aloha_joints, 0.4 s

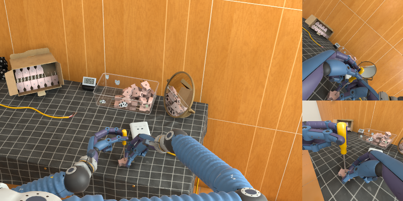R joints 80 66 -94 100 128 -33 -12, 676 -295 628, -31 57 -76, 88 47 -1, 15, tips 17 20 145, 15 61 142, 7 37 67, -9 32 59. L joints 35 3 -63 106 -52 -62 152, 665 -275 750, 67 -75 -1, -75 -66 -3, 13, tips 16 -27 145, 24 -55 142, 7 -55 143, -9 -29 61. Torso joints 217. Camera -521 -616 1936, 76 15 -64, 22 -97 3
[0.607, 0.056, -1.092, 1.845, -0.907, -1.075, 2.660, 0.11, 0.016, -0.027, 0.145, 0.024, -0.055, 0.142, 0.007, -0.055, 0.143, -0.009, -0.029, 0.061, 1.395, 1.147, -1.643, 1.744, 2.228, -0.573, -0.207, 0.13, 0.017, 0.020, 0.145, 0.015, 0.061, 0.142, 0.007, 0.037, 0.067, -0.009, 0.032, 0.059, 0.217]

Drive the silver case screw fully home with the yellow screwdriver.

[0.603, 0.052, -1.093, 1.839, -0.922, -1.075, 2.669, 0.00, 0.018, -0.057, 0.141, 0.021, -0.040, 0.136, 0.005, -0.041, 0.135, -0.009, -0.029, 0.061, 1.393, 1.145, -1.642, 1.743, 2.229, -0.572, -0.209, 0.00, 0.015, 0.029, 0.145, 0.016, 0.052, 0.139, 0.007, 0.037, 0.066, -0.009, 0.033, 0.059, 0.217]
